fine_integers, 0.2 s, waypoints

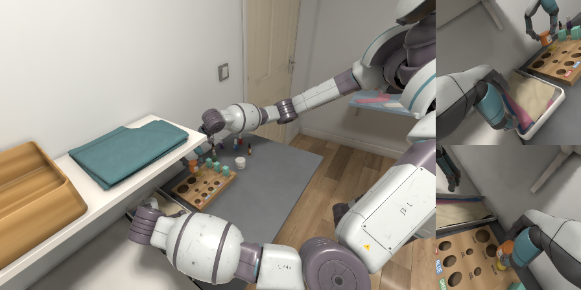R 858 60 129, 4 1 -100, 98 18 4, 37, tips 22 27 153, 30 83 154, 6 86 155. L 885 377 94, 14 -14 -98, -71 67 -20, 74, tips 21 -10 153, 30 -105 155, 5 -105 154. Base. Camera 474 752 755, 27 -78 -57, -96 -27 -9
85822,5984,12904,19954,23905,457,3685,2190,2693,15324,2975,8275,15436,588,8562,15458,88499,37673,9424,-12091,28005,-2876,7436,2088,-1042,15279,2994,-10511,15468,540,-10525,15408,0,0,0

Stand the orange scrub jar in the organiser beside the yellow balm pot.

86925,8386,10305,19862,23919,590,2193,2290,4258,15028,2927,7473,15238,635,7958,15254,88504,37647,9517,-12087,28000,-2893,7466,2092,-1023,15278,2989,-10533,15467,545,-10547,15412,1,-14,0
